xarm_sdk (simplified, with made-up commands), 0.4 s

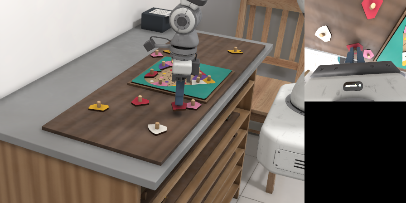R 411 36 54, 0 0 -100, 33 -94 0, 9. Camera 41 1165 617, 33 -84 -44, -92 -39 4
arm.set_servo_cartesian([410.6, 35.8, 54.4, -179.9, -0.2, 19.3])
arm.set_gripper_position(71)

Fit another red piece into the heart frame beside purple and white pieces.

arm.set_servo_cartesian([434.8, -17.0, 73.8, -179.9, -0.2, 9.6])
arm.set_gripper_position(60)
